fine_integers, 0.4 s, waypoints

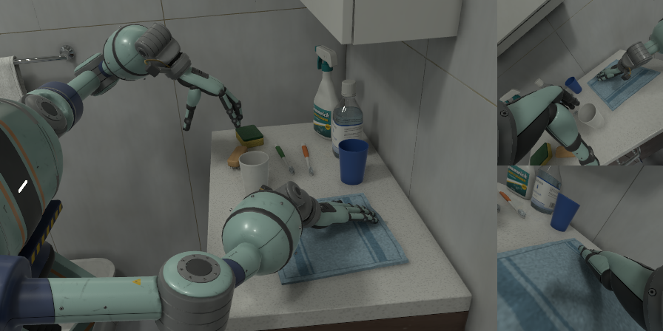R 643 173 833, 12 16 -98, 91 38 17, 31, tips 56 104 74, 27 145 95, 4 154 101, -17 145 97. L 399 344 1063, -1 1 -100, -100 0 1, 96, tips 15 12 123, 21 -106 124, 4 -106 125, -13 -107 122. Camera 463 -610 1479, 1 87 -49, 100 -5 -7
64303,17328,83339,17104,26002,3113,3070,5587,10398,7421,2681,14516,9521,435,15418,10086,-1735,14491,9708,39942,34360,106253,22160,-22262,-142,9600,1500,1197,12309,2111,-10567,12423,399,-10620,12530,-1256,-10692,12153

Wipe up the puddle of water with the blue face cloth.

68376,18506,82739,17463,26064,2617,2818,5595,10424,7442,2655,14540,9465,335,14818,10786,-1756,14107,10118,40083,34375,106261,22124,-22249,-148,9600,1500,1197,12309,2111,-10566,12423,399,-10620,12530,-1256,-10692,12153
